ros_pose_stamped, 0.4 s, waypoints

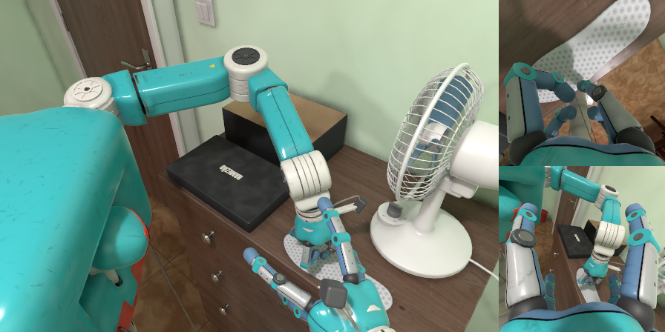R 399 -86 297, -35 93 -7, 87 30 -40, 126, tips 0 -73 123, 72 0 123, 0 72 123, -72 0 123. L 471 72 62, 19 -5 -98, 78 -60 18, 5, tips 0 0 123, 19 0 91, 0 -19 91, -19 0 91. Camera 345 -348 673, -1 76 -65, 100 -4 -6
right_pose: {position: {x: 0.3993, y: -0.0861, z: 0.2973}, orientation: {x: -0.532, y: -0.502, z: -0.263, w: 0.629}}
right_gripper: {position: 0.1261}
right_thumb: {thumb_x: 0.0000, thumb_y: -0.0725, thumb_z: 0.1232}
right_index: {index_x: 0.0724, index_y: 0.0000, index_z: 0.1233}
right_middle: {middle_x: 0.0000, middle_y: 0.0724, middle_z: 0.1233}
right_ring: {ring_x: -0.0724, ring_y: 0.0000, ring_z: 0.1233}
left_pose: {position: {x: 0.4714, y: 0.0722, z: 0.0622}, orientation: {x: 0.892, y: 0.441, z: 0.076, w: 0.066}}
left_gripper: {position: 0.0054}
left_thumb: {thumb_x: 0.0000, thumb_y: -0.0001, thumb_z: 0.1234}
left_index: {index_x: 0.0194, index_y: 0.0000, index_z: 0.0906}
left_middle: {middle_x: 0.0000, middle_y: -0.0189, middle_z: 0.0909}
left_ring: {ring_x: -0.0194, ring_y: 0.0000, ring_z: 0.0906}

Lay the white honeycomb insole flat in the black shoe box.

right_pose: {position: {x: 0.3989, y: -0.0869, z: 0.2978}, orientation: {x: -0.532, y: -0.502, z: -0.263, w: 0.629}}
left_pose: {position: {x: 0.4638, y: 0.0571, z: 0.0570}, orientation: {x: 0.920, y: 0.393, z: 0.018, w: 0.006}}
left_gripper: {position: 0.0058}
left_index: {index_x: 0.0195, index_y: 0.0000, index_z: 0.0905}
left_middle: {middle_x: 0.0000, middle_y: -0.0185, middle_z: 0.0920}
left_ring: {ring_x: -0.0195, ring_y: 0.0000, ring_z: 0.0905}
